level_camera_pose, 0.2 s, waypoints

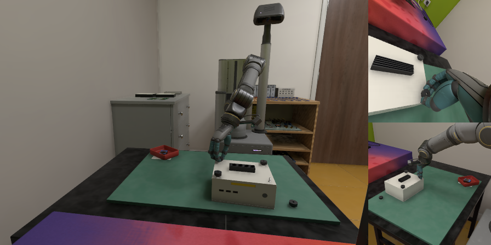R 120 253 621, 0 100 1, -83 0 -56, 12, tips 11 28 104, 20 52 105, 5 51 104. Base. Camera 1010, 0 21 98, 100 0 0
R530563405500600501417500444012t500500500i500500500m500500500 B500500500

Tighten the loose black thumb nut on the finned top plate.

R527563403500600501419500441000t505529486i497486494m500488494
